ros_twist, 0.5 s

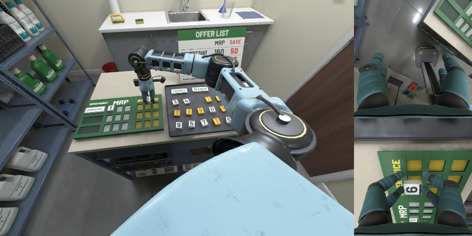R 544 -235 75, 1 0 -100, -84 54 0, 35, tips 19 -26 131, 19 25 131, -19 26 131, -19 -26 131. L 468 265 281, 0 1 -100, 0 -100 -1, 112, tips 19 66 131, 19 -66 131, -19 -66 131, -19 66 131. Base. Head -40 54. Camera 104 -56 528, 45 -37 -81, -64 -77 -1

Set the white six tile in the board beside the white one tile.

right_twist: {linear: {x: 0.004, y: 0.009, z: 0.000}, angular: {x: -0.01, y: 0.00, z: 0.00}}
right_gripper: {position: 0.035}
right_thumb: {thumb_x: 0.000, thumb_y: 0.000, thumb_z: 0.000}
right_index: {index_x: 0.000, index_y: 0.000, index_z: 0.000}
right_middle: {middle_x: 0.000, middle_y: 0.000, middle_z: 0.002}
right_ring: {ring_x: 0.000, ring_y: 0.003, ring_z: -0.002}
left_twist: {linear: {x: 0.005, y: 0.011, z: -0.004}, angular: {x: -0.01, y: 0.00, z: 0.00}}
left_gripper: {position: 0.112}
left_thumb: {thumb_x: 0.000, thumb_y: 0.000, thumb_z: 0.000}
left_index: {index_x: 0.000, index_y: 0.000, index_z: 0.000}
left_middle: {middle_x: 0.000, middle_y: 0.000, middle_z: 0.000}
left_ring: {ring_x: 0.000, ring_y: 0.000, ring_z: 0.000}
cmd_vel: {linear: {x: 0.125, y: 0.203}, angular: {z: 0.007}}
head: {pan: 0.00, tilt: 0.00}
